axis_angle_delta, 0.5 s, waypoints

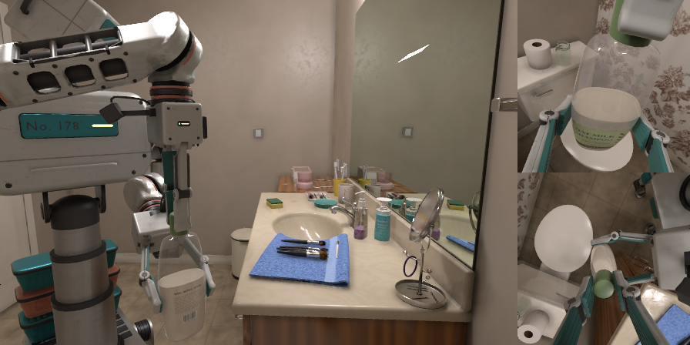R 562 59 282, 0 0 -100, -99 14 0, 29. L 563 60 147, 86 -12 -50, -15 -99 -1, 79. Camera 1011 -159 428, -74 65 -15, 66 75 -1

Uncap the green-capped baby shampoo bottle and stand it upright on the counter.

right position: -0.1 0.0 0.0; rotation: 0.00 0.00 1.00 64.5; gripper: 0.0
left position: 0.0 0.0 0.1; rotation: -0.42 -0.02 -0.91 1.6; gripper: 7.0
